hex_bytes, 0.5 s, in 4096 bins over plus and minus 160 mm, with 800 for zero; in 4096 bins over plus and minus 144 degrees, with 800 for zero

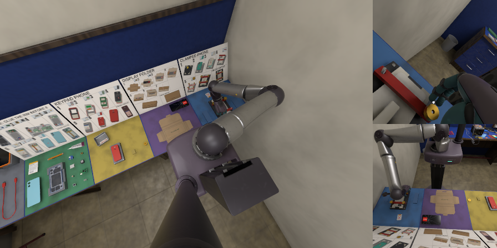R 262 876 436, 2 100 -3, 57 -3 -82, 39, tips 15 20 125, 24 74 125, 6 74 126, -10 40 64, -21 39 58. Base. Camera 933, 0 93 36, 100 0 0

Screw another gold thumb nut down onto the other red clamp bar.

7DE80A7FF8008184C99858008008008008008008008008008008008117F780280E800800800
